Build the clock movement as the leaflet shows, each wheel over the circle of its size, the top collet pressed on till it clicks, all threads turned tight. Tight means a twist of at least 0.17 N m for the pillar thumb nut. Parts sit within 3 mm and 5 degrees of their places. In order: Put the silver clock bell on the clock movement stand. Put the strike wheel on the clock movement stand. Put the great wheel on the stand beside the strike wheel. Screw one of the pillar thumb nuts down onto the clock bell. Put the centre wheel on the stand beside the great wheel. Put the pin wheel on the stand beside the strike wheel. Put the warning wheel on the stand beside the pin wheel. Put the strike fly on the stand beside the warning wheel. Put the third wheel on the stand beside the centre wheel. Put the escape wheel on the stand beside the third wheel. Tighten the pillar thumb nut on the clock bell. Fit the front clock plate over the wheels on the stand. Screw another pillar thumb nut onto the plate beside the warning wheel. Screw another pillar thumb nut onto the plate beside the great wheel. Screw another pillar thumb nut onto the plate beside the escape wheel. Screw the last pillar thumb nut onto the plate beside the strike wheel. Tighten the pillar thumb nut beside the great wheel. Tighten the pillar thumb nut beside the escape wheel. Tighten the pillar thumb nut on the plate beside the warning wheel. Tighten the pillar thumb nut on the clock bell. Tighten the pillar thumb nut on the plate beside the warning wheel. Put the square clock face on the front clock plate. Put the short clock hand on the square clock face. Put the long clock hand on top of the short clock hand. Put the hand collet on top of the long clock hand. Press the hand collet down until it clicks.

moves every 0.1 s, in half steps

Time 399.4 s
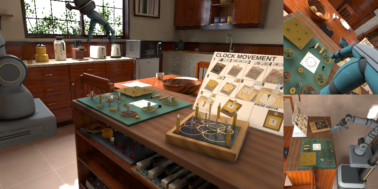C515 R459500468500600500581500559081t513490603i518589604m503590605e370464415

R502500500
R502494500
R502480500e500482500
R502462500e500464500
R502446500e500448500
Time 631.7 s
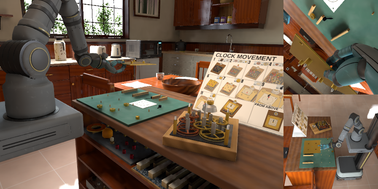C515 R477526515569464564525593525000t513542601i521553604m504555604e431459433

R480460453
hold
hold
R501494496503500496500
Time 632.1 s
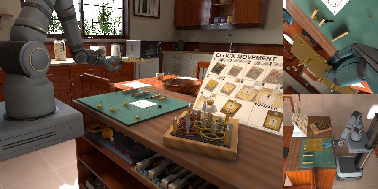C515 R475523510569464563525593525000t513542601i520553604m504555604e429455427

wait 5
R502496498
hold
hold
B500498500
B500493500
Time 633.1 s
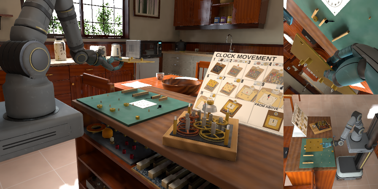C515 R475523510568464563526593525000t513542601i520553604m504555604e429455427

R502496498 B501485500
B501477500
B501469500
B502462501
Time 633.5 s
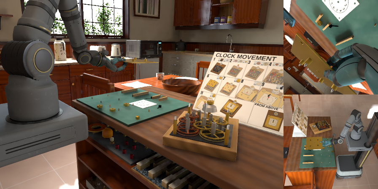C515 R481523504568464563526593525000t513542601i520553604m504555604e435455420

B502454501
B503448501
B502442500
B503438500
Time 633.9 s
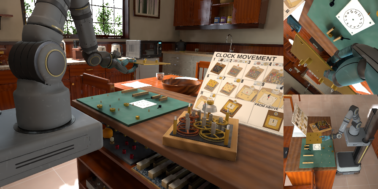C515 R495523490568464564526593525000t513542601i520553604m504555604e449455406

B503433501
B504429501
B503426501
B503425501
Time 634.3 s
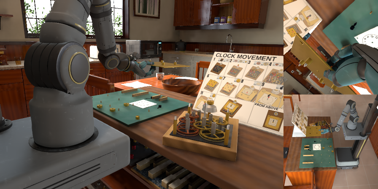C515 R515523470568464564526593525000t513542601i520553604m504555604e469455386

B503424501
B504424501
B504425500
B504427501
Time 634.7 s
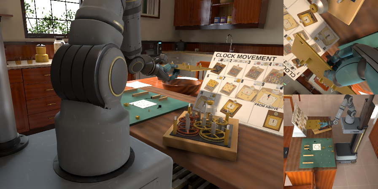C515 R537523448568464564526593525000t513542601i520553604m504555604e491455364

B503429501
B503433501
B503437500
B503442500
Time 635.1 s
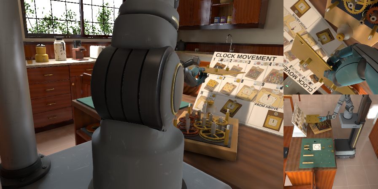C515 R556523428568464564526593526000t513542601i520553604m504555604e511455344

B502448501
B502455501
Rt505531476i497482493m500482492 B502461501
B501468500
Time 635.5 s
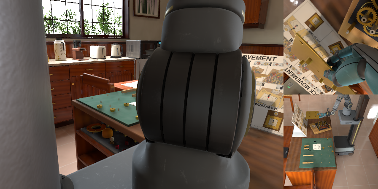C515 R570523415568464564526593526000t513542601i520553604m504555604e525455331

B501476500
B501485500
B500493501
B499495507
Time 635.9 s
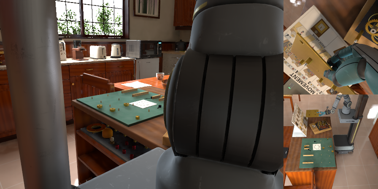C515 R575523410568464564525593526000t513542601i520554604m504555604e530455326

B498489520
B497478537
B496468553
B495462564
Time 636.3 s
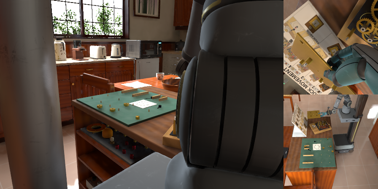C515 R567523409561464570523593528000t513542601i519554604m504555604e530455321

B495459571
B495458572
B495460568
B496466559
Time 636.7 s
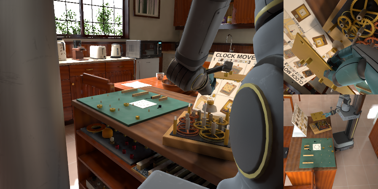C515 R552523405546464581517593532000t513542601i519554604m504555604e533455311

B497474546
B498483530
hold
hold
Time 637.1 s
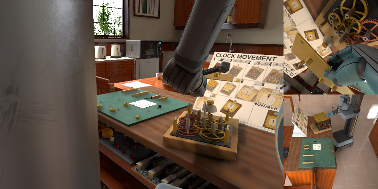C515 R545523402538464585514593533000t513542601i519554604m504555604e535455307

hold
hold
hold
hold
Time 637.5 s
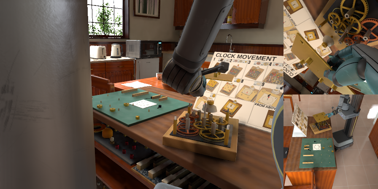C515 R545523402538464585514593533000t513542601i519554604m504555604e535455307

hold
R502506492
R504520481505500499500
R505540468508498498500
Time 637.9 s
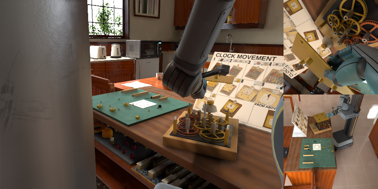C515 R545525401538464585514593534000t513542601i519554604m504555604e535455308

R507556457
R508566451508496498500
R508570451508498498500
R506564462
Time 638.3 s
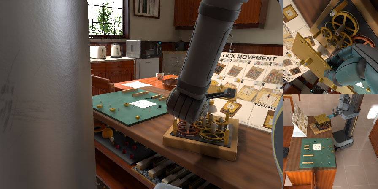C515 R546536393537461584514592536000t513542601i519554604m504555604e535458313

R504552477
R503532488
hold
hold
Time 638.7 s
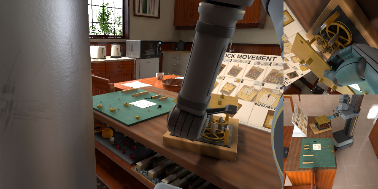C515 R546542391537460584514592537000t513542601i519554604m504555604e535463319

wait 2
R502498501
R501502503
R498506503
R496508502
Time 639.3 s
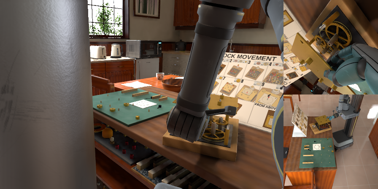C515 R546543391537460584514592537000t513542601i519554604m504555604e535463319

R496510502
R499510502
R502510501
R503510499
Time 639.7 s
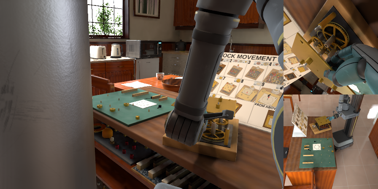C515 R546545392537461584514592537000t513542601i519554604m504555604e534465322

R503510499
hold
hold
hold
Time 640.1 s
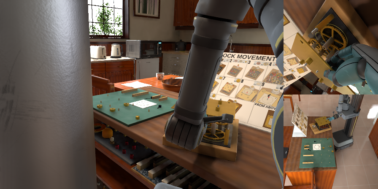C515 R546547392537460584514592537000t513542601i519554604m504555604e534467323

hold
R501498498504500498500
R501502498504500493500
R501508498503500490500
R501510498t505531475
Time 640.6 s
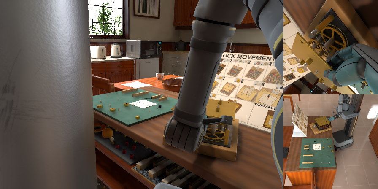C515 R546548392536459584517591537000t513542601i519554604m504555604e534468324

R501512498
R501512498
R501512498
R501512498
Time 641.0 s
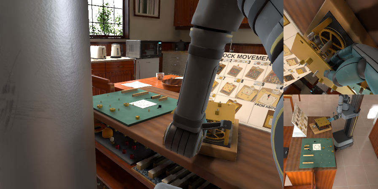C515 R546550392535459584518591537000t513542601i519554604m504555604e533470326

R501512498
R501512498
R501512498
R501512498
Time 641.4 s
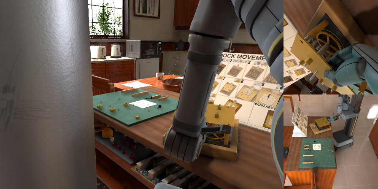C515 R546553392535459584518591537000t513542601i519554604m504555604e533472328

R501512498
R501510498
R501512498
hold
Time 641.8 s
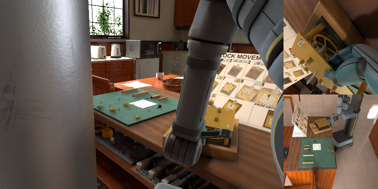C515 R546556392536459584518591537000t513542601i519554604m504554604e533474329

hold
hold
hold
R501494498495500504500
R503494499486500508500
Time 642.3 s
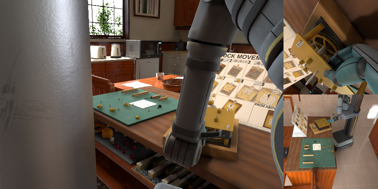C515 R546556392536460584517591536000t513542601i519553604m504554604e533475330

R502490501479500511500
R503490502474500512500
R503488502473500514500
R505490503473498514500
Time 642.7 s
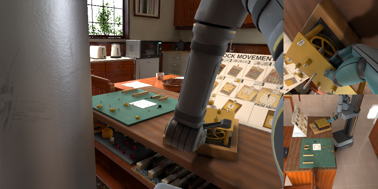C515 R546556392538474589511597523000t513543601i519553604m504554604e535468324

R505490503473500514500
R504490505474500512500
R504492505480500509500
Rt504529477i497481492
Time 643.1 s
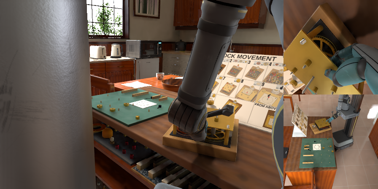C515 R546555393539490592504600509000t513544600i519554604m504554604e537462318

hold
hold
Rt506528478i501482493
hold
R500500500499500502500t503516490i501491497m501491496
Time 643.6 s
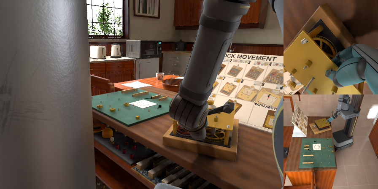C515 R546555393539493592503600507000t511544600i516554604m504554604e537462318

Rt499500500i499500500m500499500
Rt499499500i499501500m500501500
Rt499498500i499501500m499501500
Rt500498500i499501500m500501500
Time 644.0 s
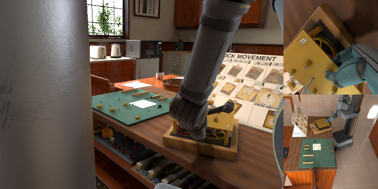C515 R546555393539493592502600506002t511542600i515556605m504556604e537462318

Rt500498500i499501500m500501500
Rt500498500i499501500m500501500
hold
R503500499498500499500t501492502i501502500
R502498497495500501500t501487503i502501500m501499500
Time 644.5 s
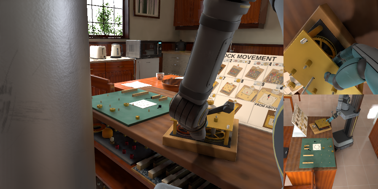C515 R546555393539493592503600506008t511537601i515558605m504558605e537462318

R500498496493500503500t501486503i503501500m501498500
R500498493491500504500t501489503i503499501m501498501
R500498493491500504500i503498501
R500498493491500504500i502497500m501498500
